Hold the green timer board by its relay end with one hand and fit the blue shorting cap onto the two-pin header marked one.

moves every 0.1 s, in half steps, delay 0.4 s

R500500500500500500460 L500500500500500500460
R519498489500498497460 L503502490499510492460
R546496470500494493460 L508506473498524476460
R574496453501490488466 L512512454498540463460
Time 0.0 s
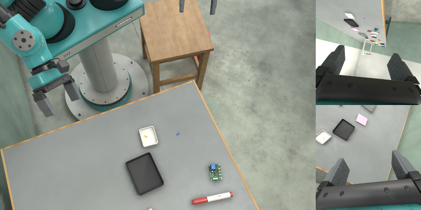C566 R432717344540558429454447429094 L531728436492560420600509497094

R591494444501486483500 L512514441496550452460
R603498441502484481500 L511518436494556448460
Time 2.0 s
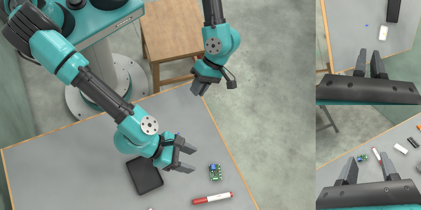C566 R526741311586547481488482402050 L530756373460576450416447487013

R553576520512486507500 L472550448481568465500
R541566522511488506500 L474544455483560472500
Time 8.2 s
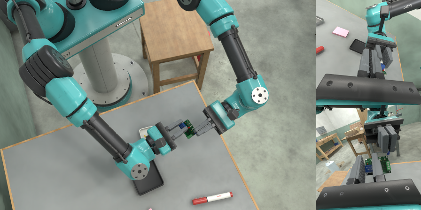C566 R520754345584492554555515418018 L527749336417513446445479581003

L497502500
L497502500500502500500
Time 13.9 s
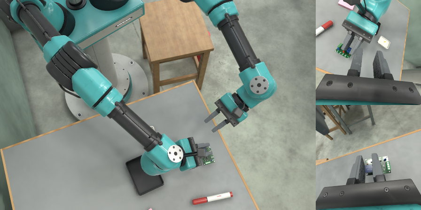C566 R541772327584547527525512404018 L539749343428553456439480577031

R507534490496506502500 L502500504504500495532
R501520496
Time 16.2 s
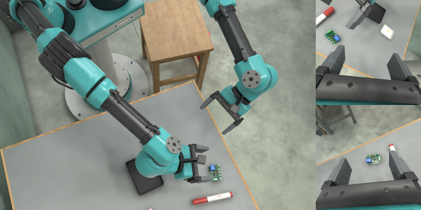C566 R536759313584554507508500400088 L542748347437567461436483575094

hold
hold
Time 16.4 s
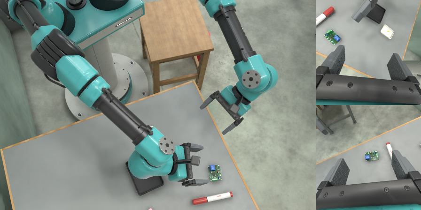C566 R532755311584554507508500400094 L542748347437567461436483575094

hold
hold
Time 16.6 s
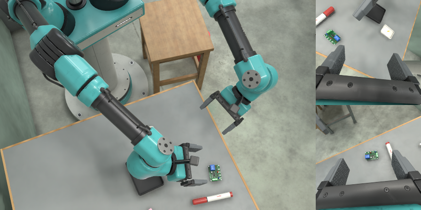C566 R531755311584554507509500400094 L542748347437567461436483575094

hold
hold
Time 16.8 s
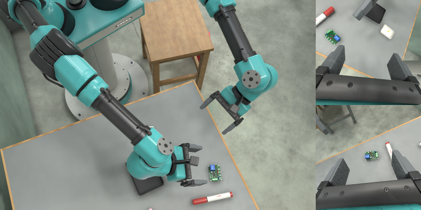C566 R531755311584554507509500400094 L542748347437567461436483575094

hold
hold
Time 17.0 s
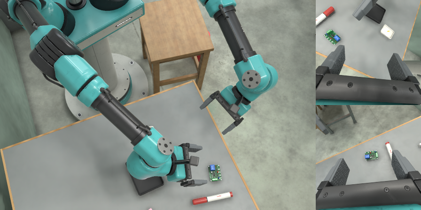C566 R531755311584554507509500400094 L542748347437567461436483575094

hold
hold
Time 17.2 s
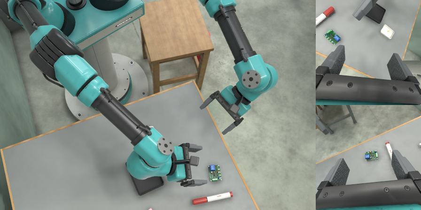C566 R531755311584554507509500400094 L542748347437567461436483575094

done
